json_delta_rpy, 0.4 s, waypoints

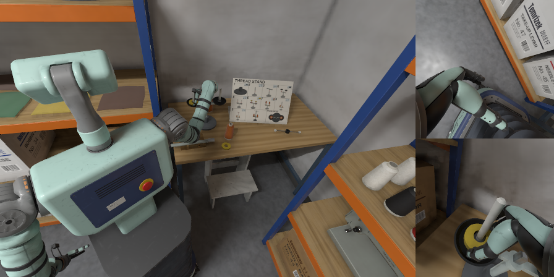R 383 -623 949, 24 32 -92, 82 -57 2, 37, tips 13 4 105, 12 69 106, 5 38 52. L 195 261 505, 6 -90 -43, -42 -42 81, 81, tips 13 10 103, 18 -89 104, 3 -89 105. Base. Camera -426 44 1657, 50 -51 -70, -67 -74 6

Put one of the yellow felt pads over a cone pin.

{"right": {"position": {"x": 0.1, "y": -0.1, "z": 9.9}, "grip": 0.53, "thumb": {"thumb_x": 0.0, "thumb_y": -4.1, "thumb_z": 0.0}, "index": {"index_x": 0.0, "index_y": 5.9, "index_z": 0.0}, "middle": {"middle_x": 0.0, "middle_y": -0.5, "middle_z": 2.0}}, "left": {"position": {"x": 0.1, "y": -0.1, "z": 0.0}}, "base": {"forward": -0.1, "left": 0.1, "turn_left": 0.0}}
